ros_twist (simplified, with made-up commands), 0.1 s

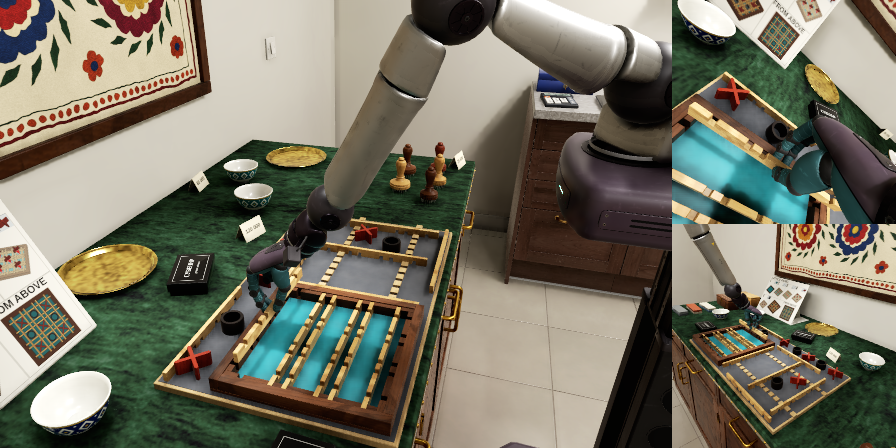R 612 177 89, 0 -2 -100, 100 1 0, 3, tips 16 38 124, 24 56 125, 7 55 126, -10 43 56, -22 42 51. Base. Camera 256 861 643, 28 -84 -46, -95 -32 -1

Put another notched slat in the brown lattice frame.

twist: {linear: {x: -0.002, y: 0.003, z: -0.030}, angular: {x: 0.00, y: 0.00, z: 0.00}}
gripper: {position: 0.000}
thumb: {thumb_x: 0.000, thumb_y: 0.000, thumb_z: 0.000}
index: {index_x: 0.000, index_y: 0.000, index_z: 0.000}
middle: {middle_x: 0.000, middle_y: 0.000, middle_z: 0.000}
ring: {ring_x: 0.000, ring_y: 0.000, ring_z: 0.000}
little: {little_x: 0.000, little_y: 0.000, little_z: 0.000}
cmd_vel: {linear: {x: 0.000, y: 0.000}, angular: {z: 0.00}}
